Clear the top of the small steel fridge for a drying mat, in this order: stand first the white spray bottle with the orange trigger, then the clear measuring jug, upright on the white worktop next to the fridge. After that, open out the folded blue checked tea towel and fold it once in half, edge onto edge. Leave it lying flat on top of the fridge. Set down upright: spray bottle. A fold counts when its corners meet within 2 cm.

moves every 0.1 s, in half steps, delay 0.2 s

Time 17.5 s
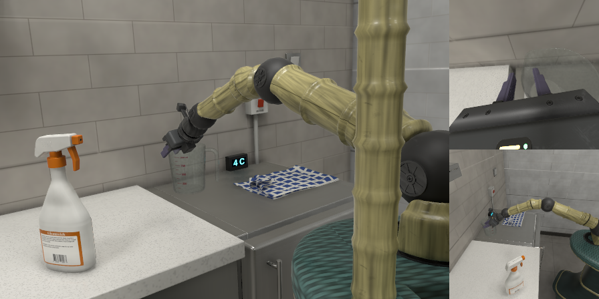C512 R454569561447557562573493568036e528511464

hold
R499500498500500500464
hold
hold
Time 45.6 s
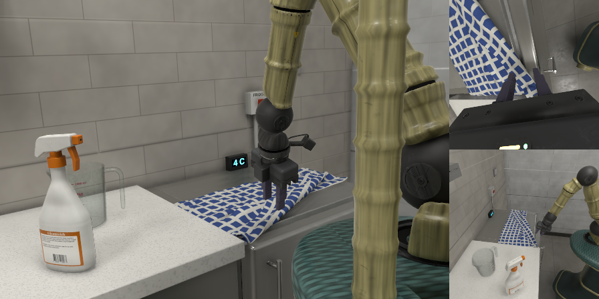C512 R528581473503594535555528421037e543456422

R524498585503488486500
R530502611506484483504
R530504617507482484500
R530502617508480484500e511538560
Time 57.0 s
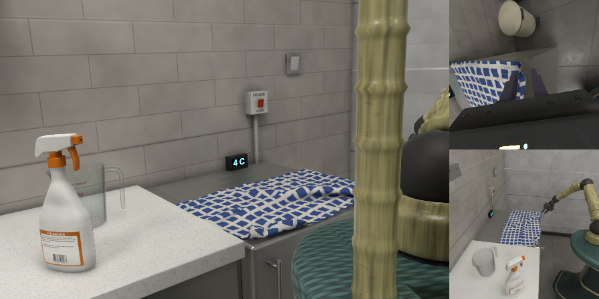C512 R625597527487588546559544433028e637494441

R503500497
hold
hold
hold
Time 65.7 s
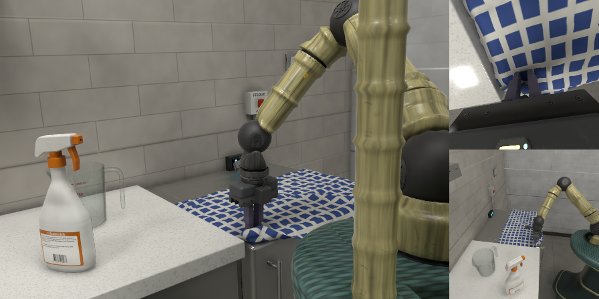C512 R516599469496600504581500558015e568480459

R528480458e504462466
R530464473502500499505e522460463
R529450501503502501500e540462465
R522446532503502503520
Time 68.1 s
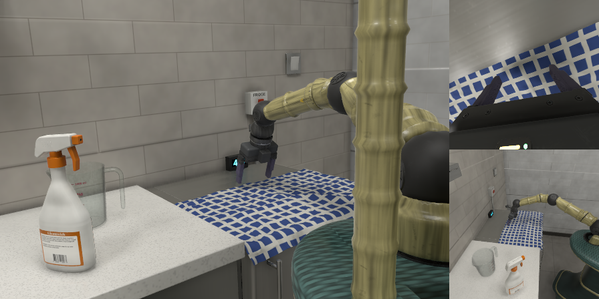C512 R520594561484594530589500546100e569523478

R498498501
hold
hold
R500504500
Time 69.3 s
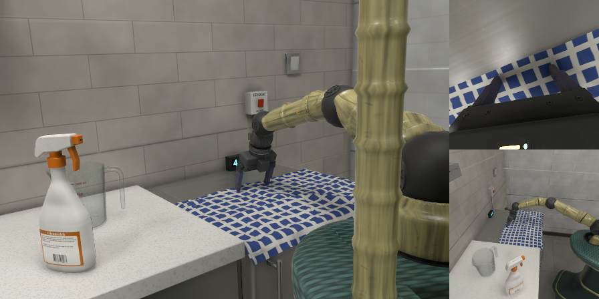C512 R520599563484593532589500546100e568527479

R483506526514500507500
R477506533516500508500
R475504540520500511500
R472504544522500513500
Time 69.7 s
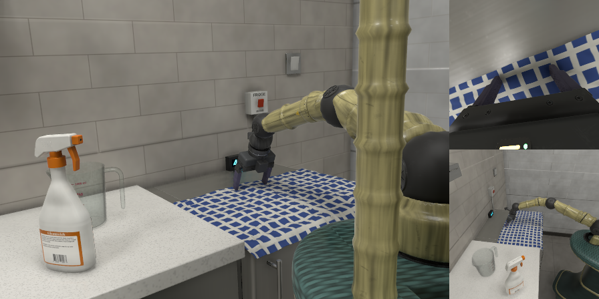C512 R517599567480589540589500546100e567528479

R472504542522500513500
R476506536519500510500
R480506532516500508500
R487506522511500506500
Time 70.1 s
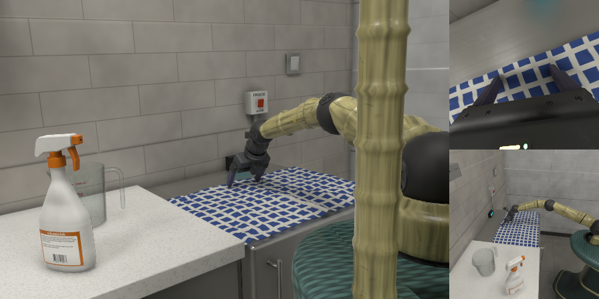C512 R511599576473580553589500546100e564532479

R493506514508500503500
hold
R496506502
hold
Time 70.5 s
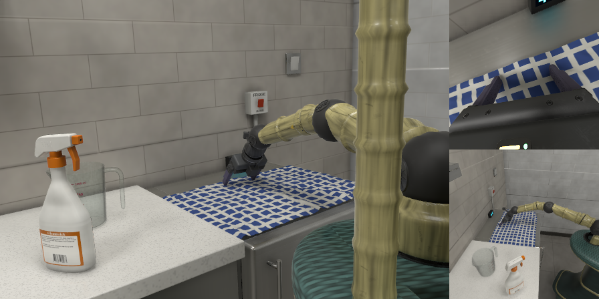C512 R509599580470574560589500546100e563535479

hold
hold
R499504498
R503494497
R507480497500500500497
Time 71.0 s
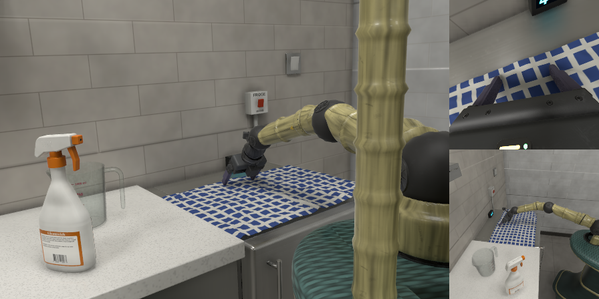C512 R509599580470574560589500546100e563535479

R526468496500500500500
R550466497501500497492
R579472498500500494500
R599476499499502492491
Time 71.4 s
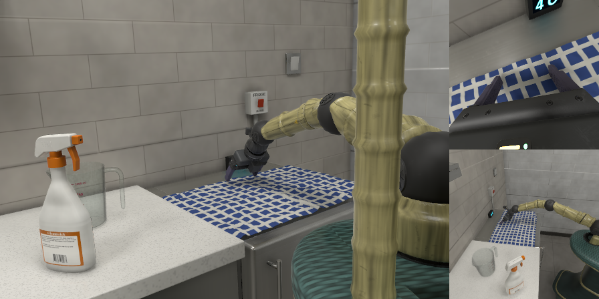C512 R515593580470574560589499546088e569528479

R608478499501502493500e570458491
R608482499501502493493
R609486503501502491500
R602490506500500494494
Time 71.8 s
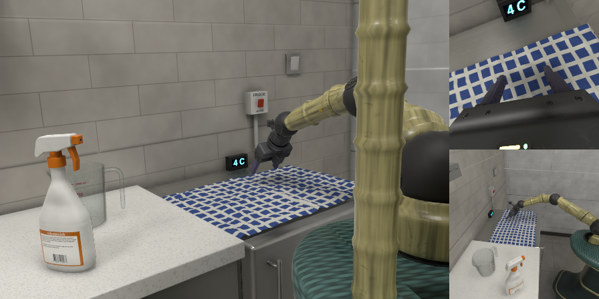C512 R537589579476576561589493544072e584520477

R580494506500500496500
R554498506500502496500e535514495
R543500506e537530496
R543502506501500497500e548552496
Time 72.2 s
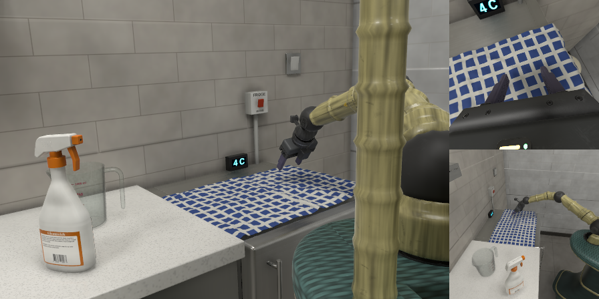C512 R555587581479576561589489544066e595521475

R541502505501500497494e550572495
R527500502e532556498
R512500502e512522497
Re500502500
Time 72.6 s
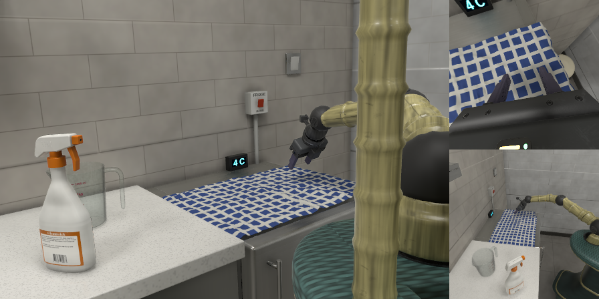C512 R563588582480577561589488544060e604533474

hold
hold
R507500501500504500500
R518500501500506500500
R535502505499512498500
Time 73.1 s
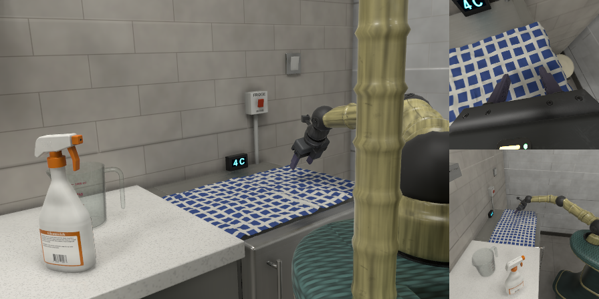C512 R563588582481576562589488544060e604533474

R551504508497516499500
R567506510497520497500
R578508512497524497497
R574510513497524499500
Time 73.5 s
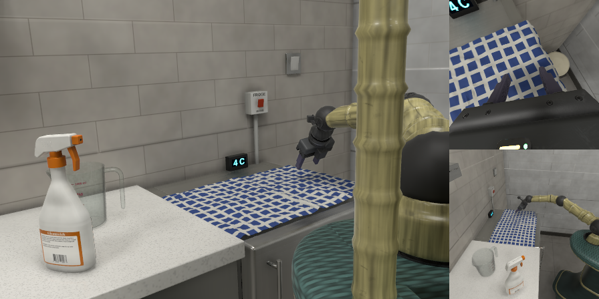C512 R572588583487577562593487535060e606533474

R560514510497520499500
R544518508497512499500
R530520505499506498500
R521524504499504498500
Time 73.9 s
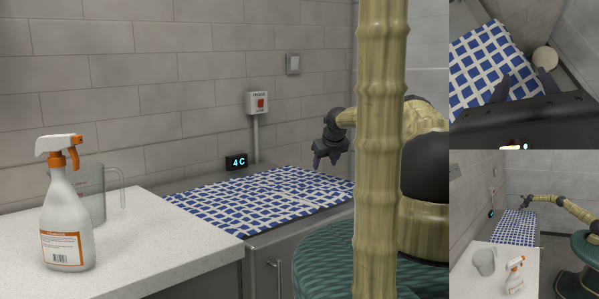C512 R587591586498579562597487520057e605535474

R517524506
R510520504500502500500
R507516501
R497508497
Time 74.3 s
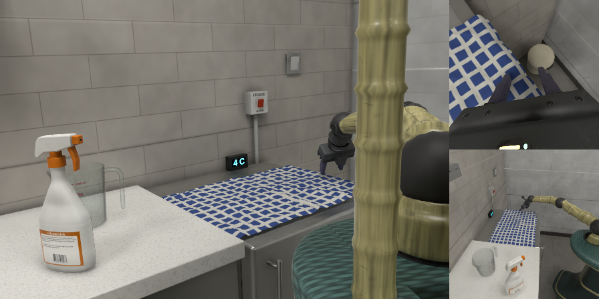C512 R591596587500579561597486517057e604539475

R489504489499500503500
R481506486498500505500
R476506484498500505500
R473506481496500506500
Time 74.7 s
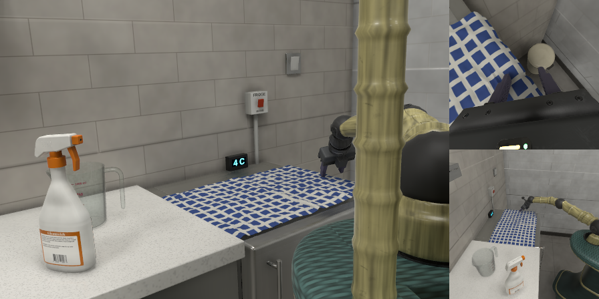C512 R590598586499579561598488517057e605539474

R475506480496500506500
R478506483
R482504488497498503500
R489504494
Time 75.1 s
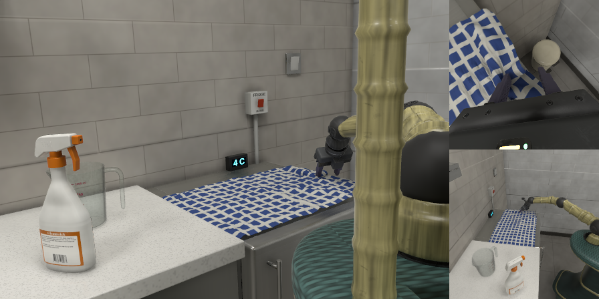C512 R585598582496580560598493517057e608537473

R497504497
hold
hold
R500504500500500500500
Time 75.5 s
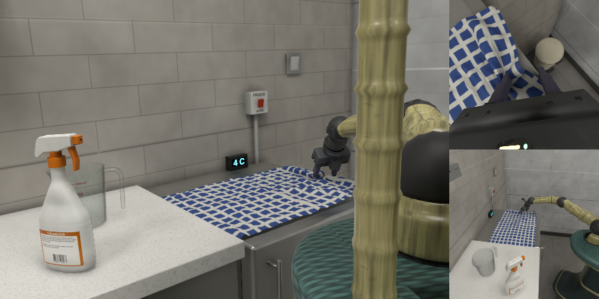C512 R583598581494581559598494517057e609536473

R500504500499500503500
R500504500497500508500
R500504500498500512500
R502504499499500509500
R499504498498500505494
R496502500499500503500
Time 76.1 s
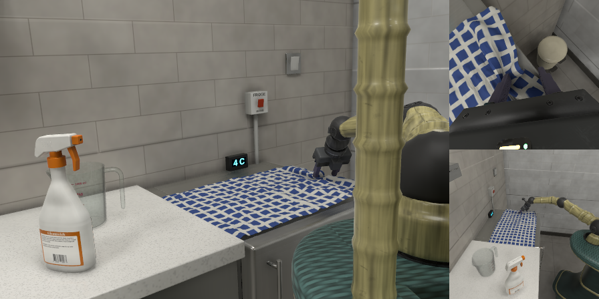C512 R583599581489581558598501517057e610538473

R490502497499500503492
R487502499
R486502497500498500492
R484502498500498500500
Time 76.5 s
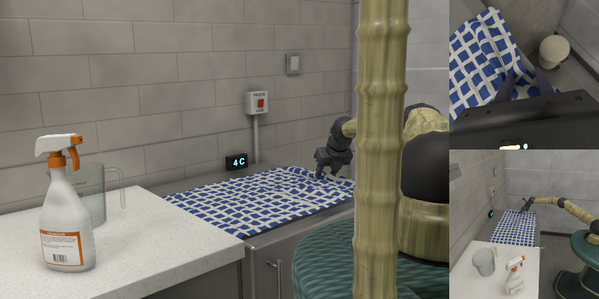C512 R583599581488581558599503517044e610539473

R488502498498500501492
R491502499
R491502499500500500492
R490502497
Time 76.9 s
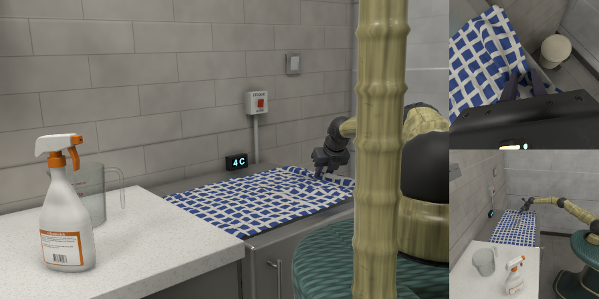C512 R580599581488581557598503517028e609538473

R490502497500500500494
R491502499
R491502499500500500495
R493502499
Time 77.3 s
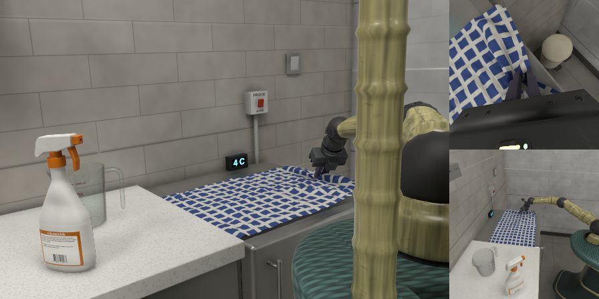C512 R579599580488581558598503517014e609538473

R495502498500500500495
R495500498
R495500498
hold
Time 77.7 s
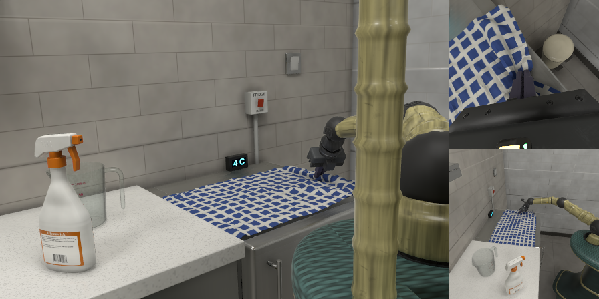C512 R577599580487581558598503517003e608537473

hold
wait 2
R503496501
R505488502499500498500
R510478504498500496500
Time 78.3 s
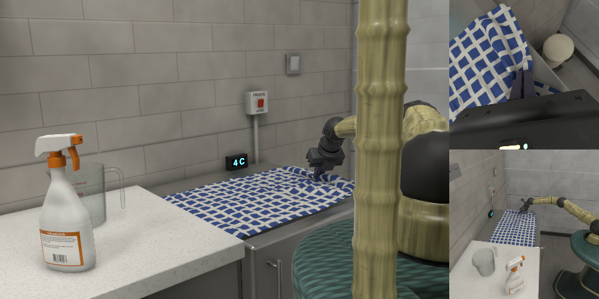C512 R577598580488581558598503517003e608537473

R513474506498500496500
R511478506498500496500
R509484505
hold
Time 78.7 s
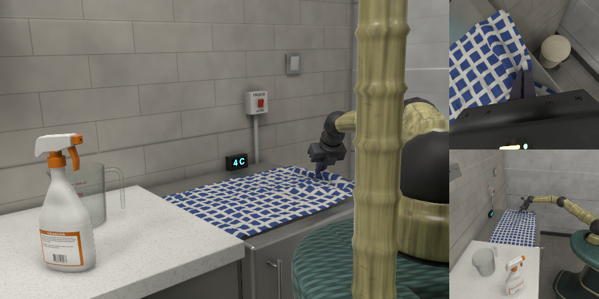C512 R579594581490582557598501517003e607535474

R502496499
hold
hold
hold
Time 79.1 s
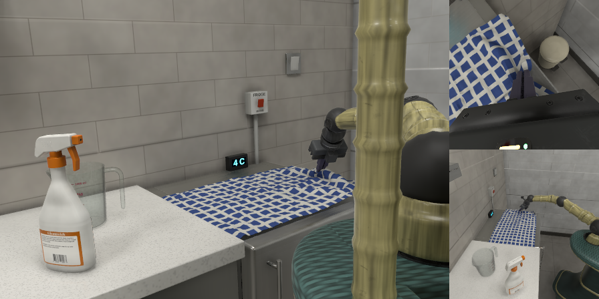C512 R580593581490582557598500517003e607534474

R507502506501500497500
R518502512503502497500
R530504520505504496500
R538506525507504495500
R544506528509504494500
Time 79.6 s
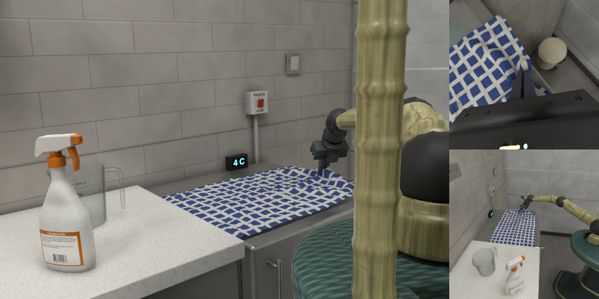C512 R583593584492581558599498516003e606536474

R543506526509504494500
R534504521507504497500
R522502517506504498500
hold
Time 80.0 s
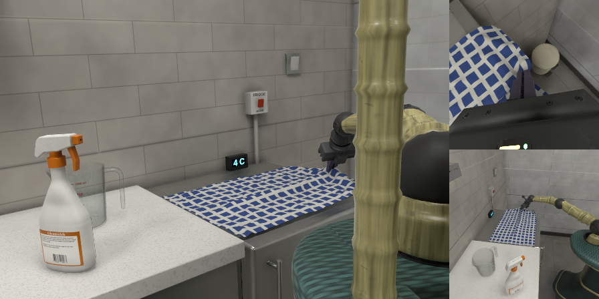C512 R592595589496578563599494513003e603540475

R503502503
R502500499
hold
hold
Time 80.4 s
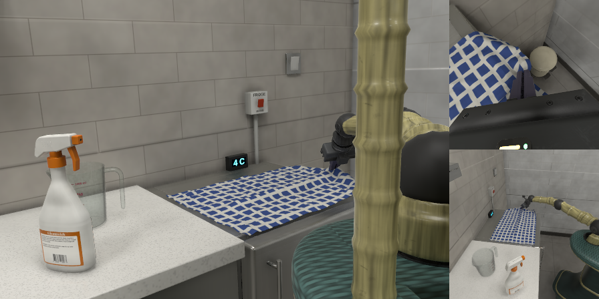C512 R593595591497577564599493512003e601541476

hold
hold
hold
hold
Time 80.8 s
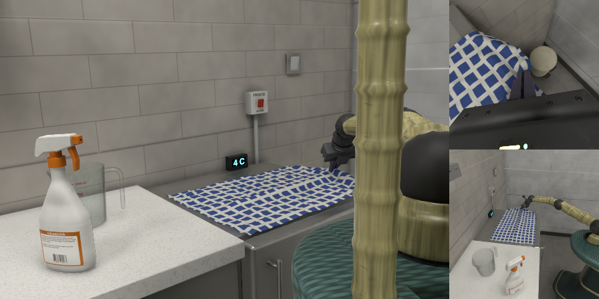C512 R593595590497577564599493512003e601541476

hold
hold
hold
hold
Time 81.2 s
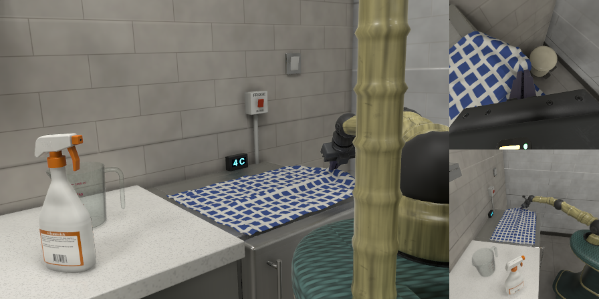C512 R593595590497577564599493512003e601541476

hold
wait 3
R500498500
R493490494499500498500
R482478488497498497500
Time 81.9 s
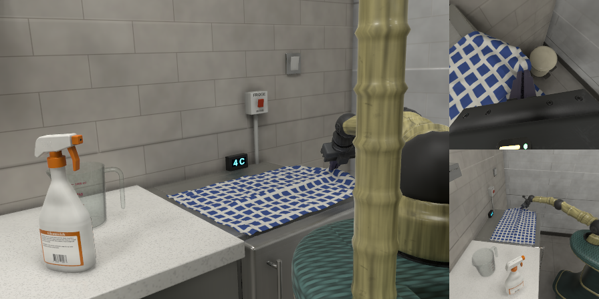C512 R593595590497577564599493512003e601541476

R469458476491498495500
R455442469489498494500
R446432462488498492500
R442430459488496492500
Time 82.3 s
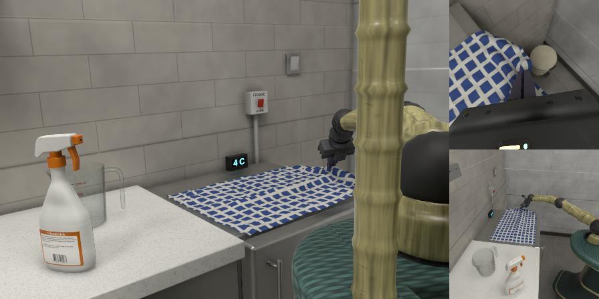C512 R588589587499579561599491513003e603532475

R442432459486496493500
R440432458486496493500e481450495
R436434455488496492500
R431432452488494492500
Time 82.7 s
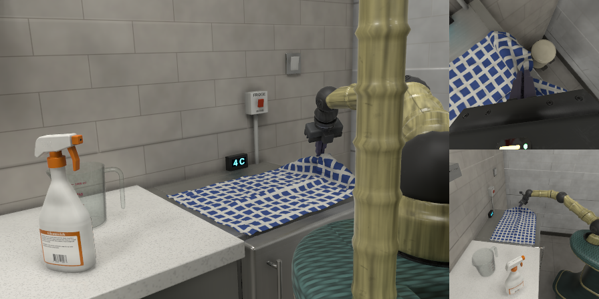C512 R576574578503585553598487517003e601519473

R428434449488494492500
R424440447487494490500
R422448445489494489500
R419456444489492489500
